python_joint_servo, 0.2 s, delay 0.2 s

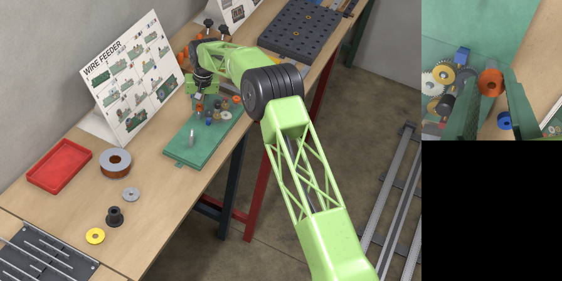R joints 12 64 57 0 59 -166, 1099 -213 74, 0 0 -100, 43 90 0, 27. Torso joints 717. Base. Camera -18 574 1352, 55 -42 -72, -53 -85 9
arm.servo_j([0.202, 1.124, 0.990, -0.001, 1.026, -2.895])
arm.gripper.move(0.027)
torso.move(0.717)
base.move(0.000, 0.000, 0.000)

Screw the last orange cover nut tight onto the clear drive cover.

arm.servo_j([0.202, 1.130, 0.991, -0.001, 1.018, -2.895])
arm.gripper.move(0.017)
